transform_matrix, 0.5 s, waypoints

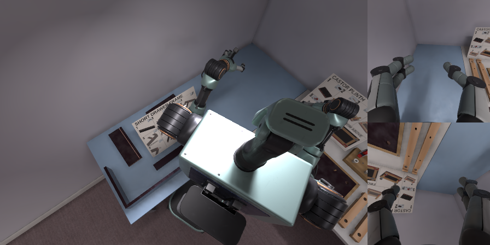R 601 -234 337, 41 16 -90, -14 98 11, 119, tips 0 -69 145, 12 68 147, -12 67 147. L 583 206 466, 87 -15 -47, -23 -97 -12, 59, tips 0 39 145, 12 -38 146, -12 -37 146. Base. Camera -133 82 1195, 35 21 -91, 53 -85 1
right matrix: -0.902 -0.136 0.410 0.601 -0.077 0.984 0.159 -0.234 -0.425 0.112 -0.898 0.337; gripper: 0.119; thumb: 0.000 -0.069 0.145; index: 0.012 0.068 0.147; middle: -0.012 0.067 0.147
left matrix: 0.439 -0.229 0.869 0.583 -0.209 -0.966 -0.149 0.206 0.874 -0.116 -0.473 0.466; gripper: 0.059; thumb: 0.000 0.039 0.145; index: 0.012 -0.038 0.146; middle: -0.012 -0.037 0.146
base: 0.000 0.000 0.000

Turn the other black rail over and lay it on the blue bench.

right matrix: -0.902 -0.136 0.410 0.601 -0.077 0.985 0.157 -0.233 -0.425 0.110 -0.899 0.338
left matrix: 0.640 -0.166 0.750 0.608 -0.379 -0.917 0.121 0.364 0.668 -0.362 -0.650 0.372
base: 0.000 0.000 -0.001
